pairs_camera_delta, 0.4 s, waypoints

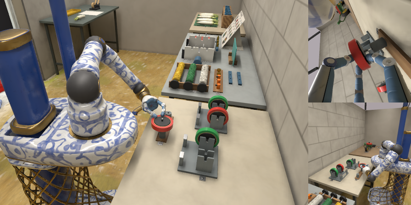R 22 67 1062, 40 56 -73, 77 22 59, 27, tips 0 -21 145, 21 13 146, -17 7 145. Base. Camera 1505, 1 -84 -54

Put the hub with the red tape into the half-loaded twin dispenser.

position x=+3 y=-4 z=-6 rotation rx=+0.8 ry=+0.5 rz=+0.1 grip=-16 thumb thumb_x=+0 thumb_y=+8 thumb_z=-4 index index_x=-15 index_y=-11 index_z=-8 middle middle_x=+11 middle_y=-3 middle_z=-5
